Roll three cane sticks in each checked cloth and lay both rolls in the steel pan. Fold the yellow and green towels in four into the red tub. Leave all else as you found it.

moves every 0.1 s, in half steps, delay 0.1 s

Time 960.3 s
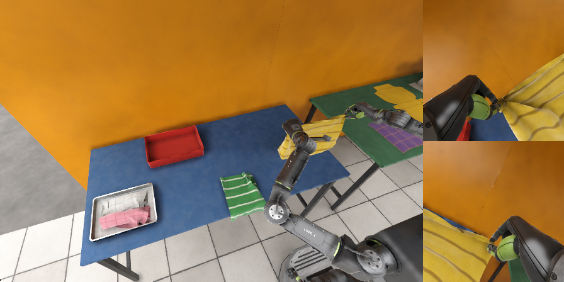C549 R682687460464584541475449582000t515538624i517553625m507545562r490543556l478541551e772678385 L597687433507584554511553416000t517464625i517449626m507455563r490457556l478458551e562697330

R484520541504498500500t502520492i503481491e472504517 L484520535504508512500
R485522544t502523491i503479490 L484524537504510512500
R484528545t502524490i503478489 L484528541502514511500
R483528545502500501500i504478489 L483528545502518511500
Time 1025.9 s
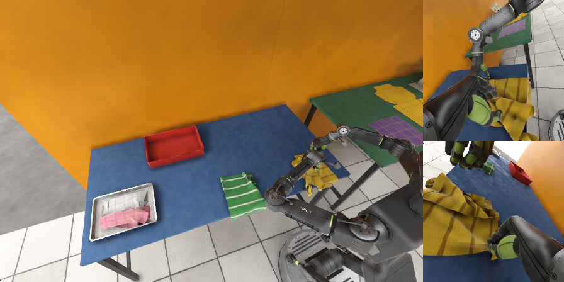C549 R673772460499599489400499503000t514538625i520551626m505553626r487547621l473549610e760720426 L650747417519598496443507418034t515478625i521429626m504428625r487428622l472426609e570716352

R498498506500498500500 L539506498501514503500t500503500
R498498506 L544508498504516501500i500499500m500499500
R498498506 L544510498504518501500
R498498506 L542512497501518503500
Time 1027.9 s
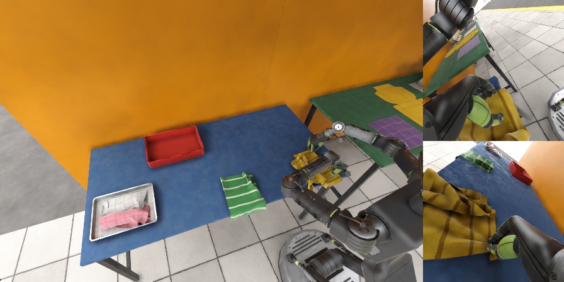C549 R672773468500599489400500499000t514538625i520551626m505553626r487547621l473549610e752721428 L685767417506600495408504462047t515484625i521422626m504422625r487422622l472420609e596726373

hold
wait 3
R497498497
L497498497
hold
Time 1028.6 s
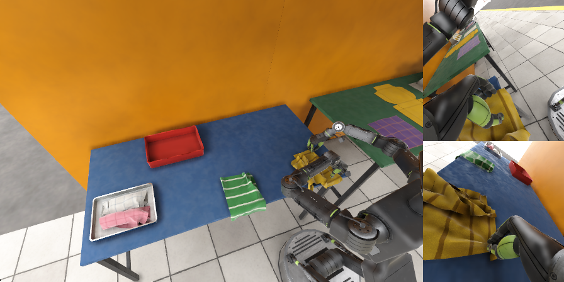C549 R672773468500599489400500499000t514538625i520551626m505553626r487547621l473549610e752721428 L685767417506600495408504462047t515484625i521422626m504422625r487422622l472420609e596726373

hold
hold
L511502504
L522508511499498502500e522494515
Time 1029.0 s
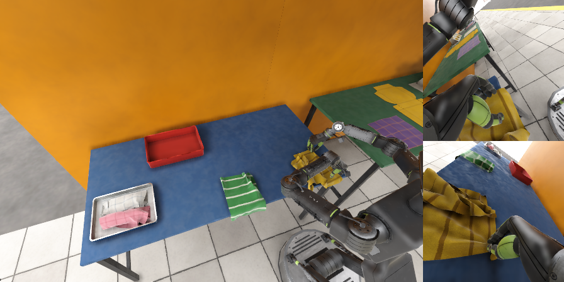C549 R671773468500599489400500499000t514538625i520551626m505553626r487547621l473549610e752721428 L686767417506600495408504462047t515484625i521422626m504422625r487422622l472420609e596726373

L522514511499496504500
L519518507500496504500
L512524502
R499496497 L504526500500498500500
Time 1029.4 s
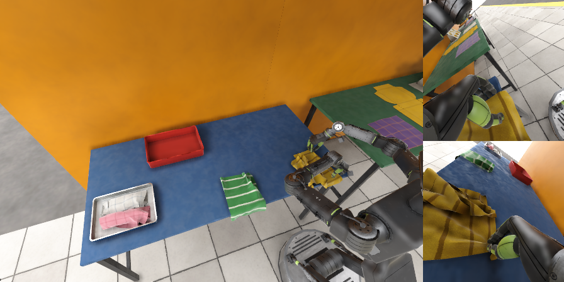C549 R671773468500599489400500499000t514538625i520551626m505553626r487547621l473549610e752721428 L690771419504600494409501460047t515484625i521422626m504422625r487422622l472420609e600725375

L501516498
L501504498500500500500
hold
hold
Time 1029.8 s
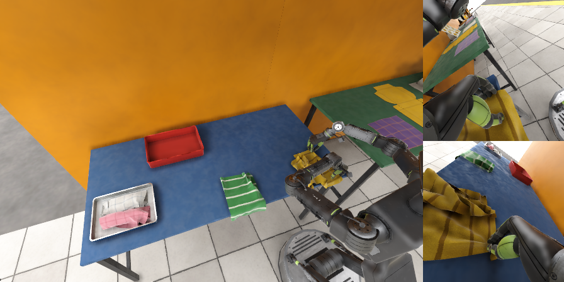C549 R671773468500599489400500499000t514538625i520551626m505553626r487547621l473549610e752721428 L690774419504600494409501459047t515484625i521422626m504422625r487422622l472420609e602728375

hold
L499500497
L499504497
L500506496
L500504496
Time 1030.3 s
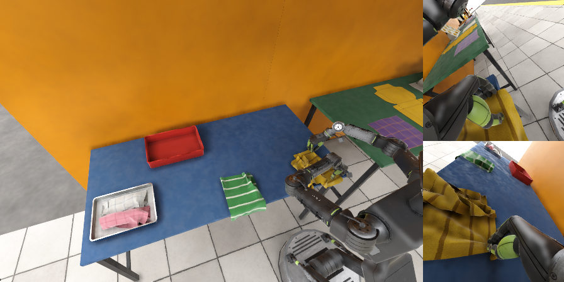C549 R671773468500599489400500499000t514538625i520551626m505553626r487547621l473549610e752721428 L690775419504600494409501459047t515484625i521422626m504422625r487422622l472420609e602728375

L499506497
hold
hold
L497504497
hold
Lm500499501
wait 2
Lt500494500i500506500m500505501r500505500l500504500
